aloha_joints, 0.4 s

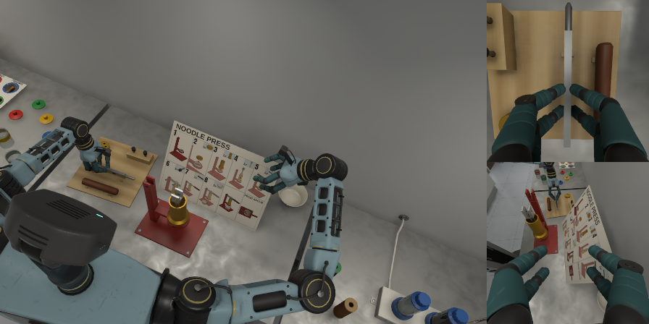R joints 65 72 -44 84 120 -91 30, 504 -332 380, 18 68 -71, 97 -26 0, 58, tips 19 -37 131, 19 37 131, -19 38 131, -19 -37 131. L joints 50 35 -51 59 70 -81 8, 559 269 57, -2 -24 -97, -100 8 0, 3, tips 19 9 130, 19 -10 130, -19 -10 130, -19 9 130. Torso joints 790. Base. Camera -96 -274 1281, 57 1 -82, 21 -97 13
[0.875, 0.614, -0.897, 1.034, 1.226, -1.421, 0.144, 0.03, 0.019, 0.009, 0.130, 0.019, -0.010, 0.130, -0.019, -0.010, 0.130, -0.019, 0.009, 0.130, 1.141, 1.250, -0.770, 1.460, 2.103, -1.581, 0.524, 0.52, 0.019, -0.037, 0.131, 0.019, 0.037, 0.131, -0.019, 0.038, 0.131, -0.019, -0.037, 0.131, 0.790, 0.000, 0.000, 0.000]

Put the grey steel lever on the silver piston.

[0.884, 0.629, -0.888, 1.064, 1.234, -1.450, 0.160, 0.00, 0.019, -0.017, 0.114, 0.019, 0.029, 0.100, -0.019, 0.027, 0.102, -0.019, -0.029, 0.101, 1.141, 1.251, -0.770, 1.461, 2.103, -1.581, 0.523, 0.52, 0.019, -0.038, 0.131, 0.019, 0.037, 0.131, -0.019, 0.038, 0.131, -0.019, -0.038, 0.131, 0.790, 0.000, 0.000, 0.000]
